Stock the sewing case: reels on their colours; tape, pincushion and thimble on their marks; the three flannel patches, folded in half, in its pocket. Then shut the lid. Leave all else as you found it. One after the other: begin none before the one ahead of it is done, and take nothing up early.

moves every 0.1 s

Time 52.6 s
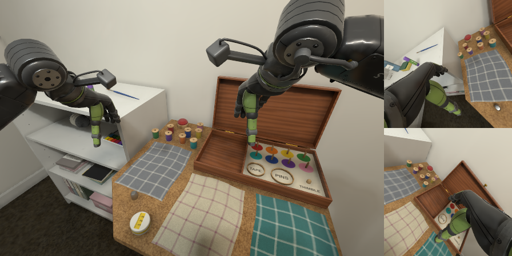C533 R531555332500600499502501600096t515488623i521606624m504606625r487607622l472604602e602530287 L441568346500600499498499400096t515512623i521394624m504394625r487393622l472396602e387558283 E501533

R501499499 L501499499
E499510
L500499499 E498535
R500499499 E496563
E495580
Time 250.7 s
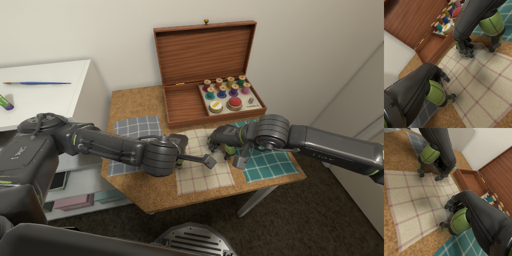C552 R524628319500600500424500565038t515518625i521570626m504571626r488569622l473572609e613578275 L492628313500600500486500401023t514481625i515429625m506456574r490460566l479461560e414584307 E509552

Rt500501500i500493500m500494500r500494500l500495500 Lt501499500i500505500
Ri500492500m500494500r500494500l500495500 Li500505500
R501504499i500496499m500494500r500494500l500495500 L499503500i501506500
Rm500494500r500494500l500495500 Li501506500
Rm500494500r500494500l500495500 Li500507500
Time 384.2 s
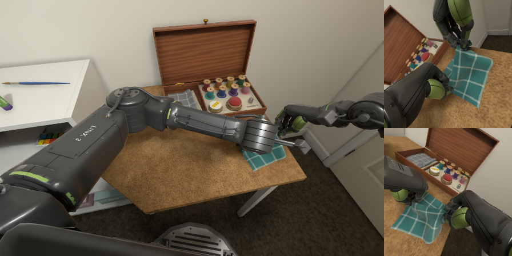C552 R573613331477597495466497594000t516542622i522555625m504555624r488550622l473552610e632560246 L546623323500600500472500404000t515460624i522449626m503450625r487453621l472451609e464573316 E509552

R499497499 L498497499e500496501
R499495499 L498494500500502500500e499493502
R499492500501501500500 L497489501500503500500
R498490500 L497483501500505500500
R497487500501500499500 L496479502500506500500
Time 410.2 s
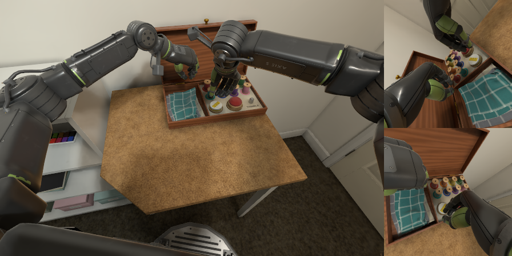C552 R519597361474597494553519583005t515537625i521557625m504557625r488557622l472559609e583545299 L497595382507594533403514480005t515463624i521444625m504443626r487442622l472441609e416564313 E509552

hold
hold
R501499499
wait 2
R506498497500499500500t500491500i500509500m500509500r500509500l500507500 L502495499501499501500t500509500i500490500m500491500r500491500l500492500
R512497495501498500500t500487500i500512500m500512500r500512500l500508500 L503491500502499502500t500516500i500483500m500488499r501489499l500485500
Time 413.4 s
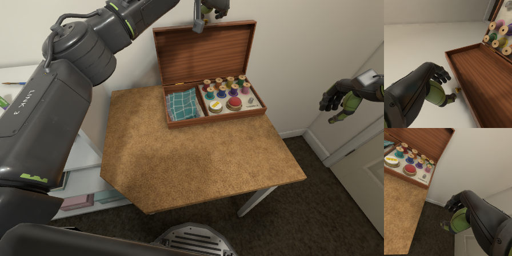C552 R596588328500600500506500600030t515524625i521569625m504569625r488570622l472571609e634548237 L516555413484562577402499480038t515480625i521427625m504427625r488426622l472424609e450541319 E509552

R499498499
hold
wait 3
R498499500 L497499499
R497499500
R497499500 L497499499
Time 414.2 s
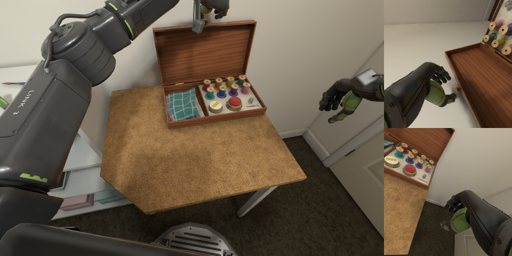C552 R596588328500600500506500600030t515524625i521569625m504569625r488570622l472571609e634548238 L516555413484562577402499480038t515480625i521427625m504427625r488426622l472424609e450542319 E509552

hold
hold
hold
L498501501
L497503504
L497506507
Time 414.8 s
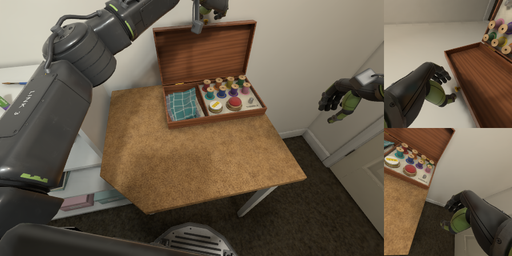C552 R596588328500600500506500600030t515524625i521569625m504569625r488570622l472571609e634548238 L515556414484562577402499480038t515480625i521427625m504427625r488426622l472424609e450542320 E509552

L496508509501499499500
L496509510
L495509510
L496507507
L497504504
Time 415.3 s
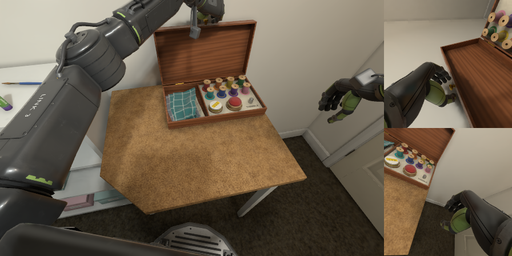C552 R596588328500600500506500600030t515524625i521569625m504569625r488570622l472571609e634548238 L514561419483561577402500479038t515480625i521427625m504427625r488426622l472424609e454545319 E509552

L498501501
hold
L499499499
hold
hold
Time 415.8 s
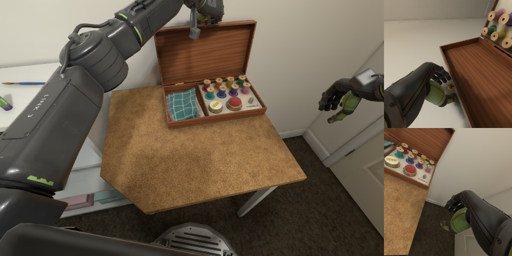C552 R596588328500600500506500600030t515524625i521569625m504569625r488570622l472571609e634548238 L514562420483561577402500479038t515480625i521427625m504427625r488426622l472424609e455545319 E509552

Lt500494500i500504500m500505500r500505500l500505500
hold
Lt500495500i500505500m500505500r500505500l500505500
Lt500495500i500505500m500505500r500505500l500505500
Lt500496500i500505500m500505500r500505500l500505500
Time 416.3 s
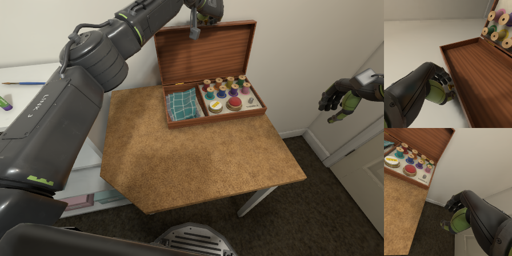C552 R596588328500600500506500600030t515524625i521569625m504569625r488570622l472571609e634548238 L514562420483561577402500479024t515472625i521433625m504434625r488433622l472432609e455545319 E509552

Lt500495500i500505500m500505500r500505500l500505500
Lt500495500i500505500m500505500r500505500l500505500
Lt500496500i500505500m500505500r500505500l501505500
Lt500495500i500505500m500505500r500505500l501505500
Lt500495500i500505500m500505500r500505500l500505500
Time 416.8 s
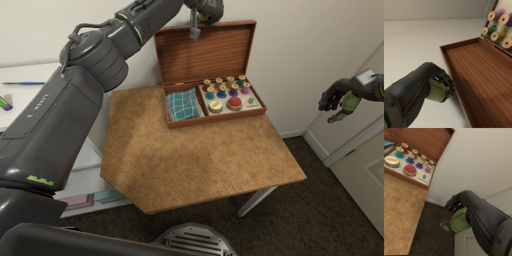C552 R596588328500600500506500600030t515524625i521569625m504569625r488570622l472571609e634548238 L514562420483561577402500479012t515467625i521440626m504441626r488441622l473440609e455545320 E509552

Lt500500499i500505500m500501500r500505500l500505500
Lt500497499i500501500m500502499r500506500l500505500
Lt500489497i500504498m500503498r500504500
Lt501482495i500507497m500505498
Lt502478492i500510496m501506497
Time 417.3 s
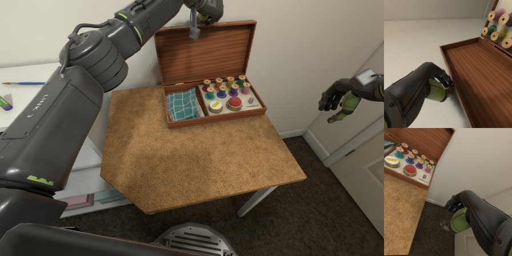C552 R596588328500600500506500600030t515524625i521569625m504569625r488570622l472571609e634548238 L513562420483561577402500479007t516464624i521442625m503443625r488447622l472445609e455545320 E509552

Lt501482493m501505498
Lt501481493i499511496m501505498
Lt501482493
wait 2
Lt500491497i499505498m500503499
Lt500500501i501500500m500501500
Lt500502500i500498500m500498500r500498500l500498500
Lt500503500i500495500m500495500r500495500l500495500
Lt500505499i500493500m500492500r500489500l500489500
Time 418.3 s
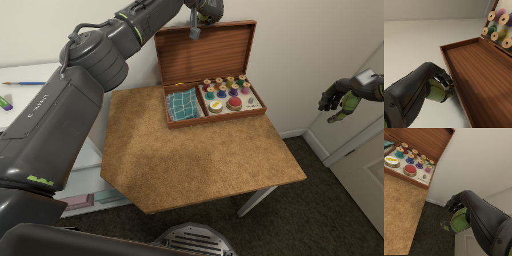C552 R596588328500600500506500600030t515524625i521569625m504569625r488570622l472571609e634548238 L514562420483561577402500479013t516467625i521440625m504440625r488444622l472442609e455545320 E509552

Lt499505499i499493500m500493500r500490500
Li499494500m500497500l500493500
Lt499501500i499495500
Li500497500
Li500501500
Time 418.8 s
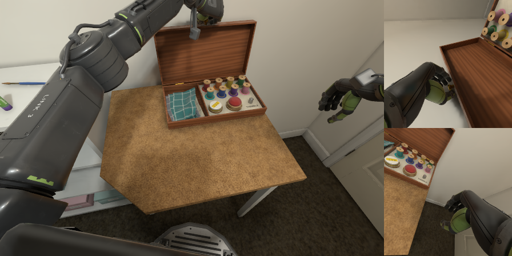C552 R596588328500600500506500600030t515524625i521569625m504569625r488570622l472571609e634548238 L514562420483561577402500479022t515471624i520432625m504435625r487435622l472433609e455545319 E509552

L498498500500501500500i501503500
L499498502
L499498502500501500500
hold
L498499499
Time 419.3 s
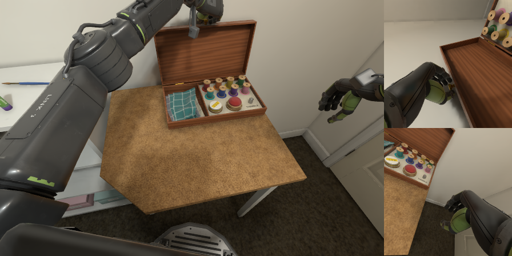C552 R596588328500600500506500600030t515524625i521569625m504569625r488570622l472571609e634548238 L514562421484561577402500480021t515471624i521435625m504435625r487435622l472433609e458545319 E509552

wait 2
Lt500496500i500503500m500504500r500505500l500505500
L499499499
Lt500496500m500505500r500505500l500505500
Lt500501500i500503500m500505500r500505500l500506500
Lm500505500r500505500
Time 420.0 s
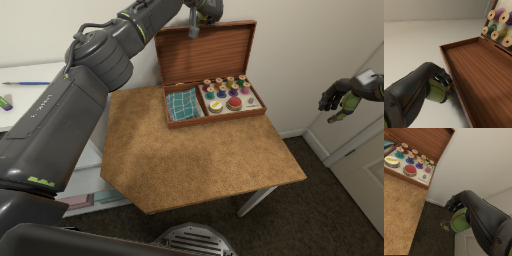C552 R596588328500600500506500600030t515524625i521569625m504569625r488570622l472571609e634548238 L514562422484561577402500480014t515468624i521438625m504441625r487442622l472439609e458545319 E509552

Li500503501m500505500r500506500l500506500
Li500503500m500505500r500506500l500505500
Li500504500m500505500
Li500506500m500504500
Lt501493499i499503499m500500499
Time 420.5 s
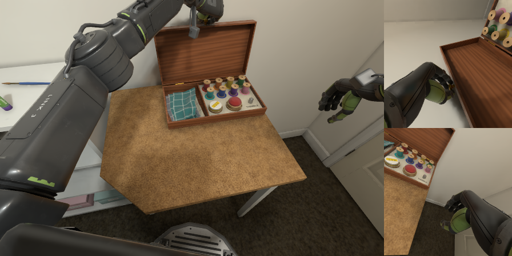C552 R596588328500600500506500600030t515524625i521569625m504569625r488570622l472571609e634548238 L514562422484561577402500480010t515470624i521442626m504448626r487449622l472447609e458545319 E509552

Lt501488497i499504498m500501499
Lt502484495i499506496m501501498
Lt502486496m501502499
Lt502487496i499510497m500504498r500501500l501502500
Lm500504499
hold
Lm500502500
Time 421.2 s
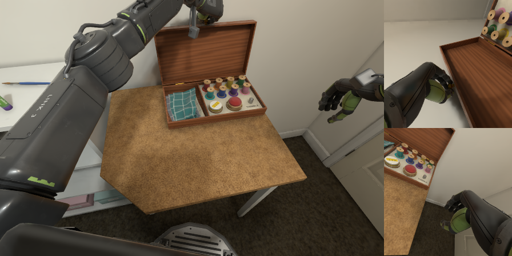C552 R596588328500600500506500600030t515524625i521569625m504569625r488570622l472571609e634548238 L514562422484561577402500480006t514467624i521442626m504449625r487450622l473449609e458545319 E509552

hold
hold
L500498496
L500497492500499499500
L501496488501499499500t502484495i500511496
L501496485t502487496i500510496m501501499
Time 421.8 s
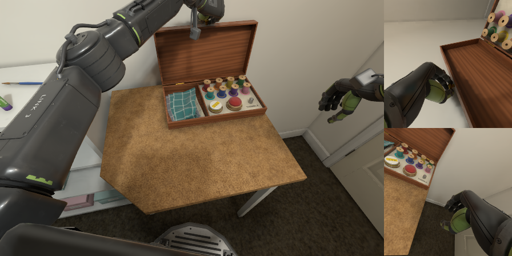C552 R596588328500600500506500600030t515524625i521569625m504569625r488570622l472571609e634548238 L514561418484561578402500479006t514467624i521442626m504449625r487450622l473449609e454545319 E509552

L501496483501500500500t502486496e483497501
L502496484t502487496
R499498499 L502497484501500500500
L502497484t502485496i499512496
L502497484t503483495
